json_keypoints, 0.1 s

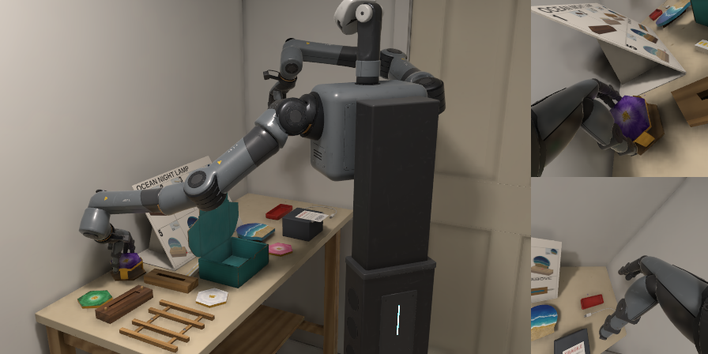R 532 101 432, 0 0 -100, 100 0 0, 96, tips 17 -13 122, 29 106 123, 6 107 125, -13 40 67. L 326 684 51, 19 -3 -98, -88 43 -18, 82, tips 16 5 123, 28 -95 125, 6 -92 124, -14 -43 56. Base. Camera -1236 675 762, 92 -27 -29, -29 -96 -2
{"right": {"points": [531.8, 100.6, 552.2, 473.7, 100.5, 432.2, 589.7, 100.5, 432.2], "thumb": [16.8, -13.0, 121.8], "index": [29.1, 106.0, 123.5], "middle": [5.6, 107.0, 124.6], "ring": [-13.1, 40.4, 67.2]}, "left": {"points": [302.8, 687.0, 169.0, 280.5, 706.0, 41.9, 370.8, 661.7, 60.6], "thumb": [16.0, 5.2, 123.2], "index": [28.0, -95.2, 125.0], "middle": [5.6, -92.1, 124.4], "ring": [-13.5, -42.5, 56.2]}, "base": [0.0, 0.0, 0.000]}

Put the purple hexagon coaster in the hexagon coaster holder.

{"right": {"points": [531.6, 100.4, 552.3, 473.6, 100.3, 432.3, 589.6, 100.3, 432.3], "thumb": [16.8, -12.7, 121.9], "ring": [-13.5, 39.6, 67.7]}, "left": {"points": [309.6, 686.3, 165.7, 287.4, 703.7, 41.1, 365.2, 665.7, 52.6], "thumb": [17.4, -12.8, 125.2], "index": [27.0, -84.3, 126.0], "middle": [5.6, -86.4, 124.6], "ring": [-13.4, -42.6, 56.2]}, "base": [0.1, 0.0, 0.000]}
